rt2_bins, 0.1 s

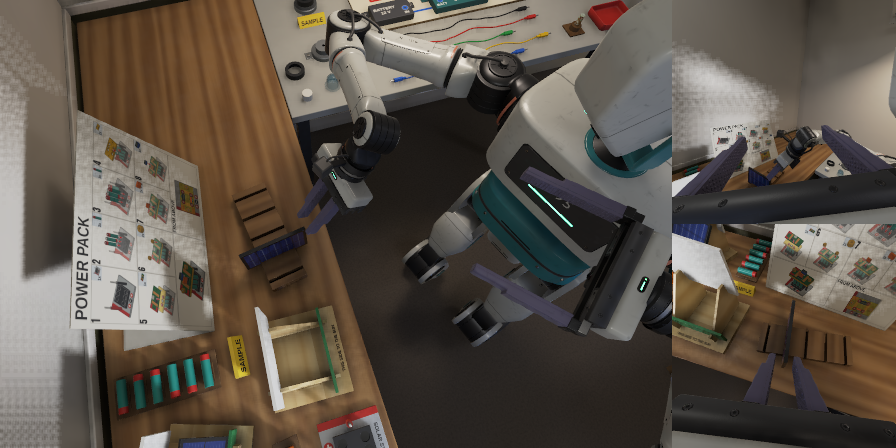R 475 -275 135, 51 -9 -86, -17 -99 0, 30. L 339 -9 437, 37 -93 -2, -90 -37 23, 128. Base. Camera 631 16 895, -24 -31 -92, -80 59 1

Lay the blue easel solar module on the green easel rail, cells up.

0 127 128 127 128 128 128 195 128 128 128 128 128 128 0 128 128 128
